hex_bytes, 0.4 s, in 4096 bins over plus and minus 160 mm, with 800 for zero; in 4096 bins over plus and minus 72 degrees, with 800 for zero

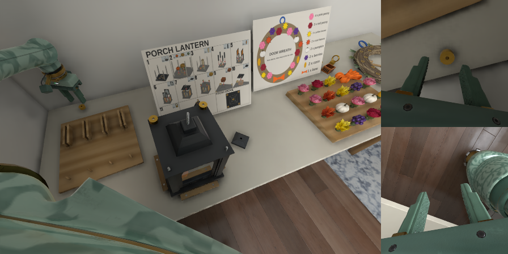R 428 373 -16, 0 100 1, -51 0 -86, 48. L -485 513 499, 0 100 -1, -99 0 17, 46. Base. Head 24 55. Camera 574, 0 82 57, 100 0 0

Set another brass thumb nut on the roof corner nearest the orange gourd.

8008008008008008008FE8018428198007F67C5948800800800800800
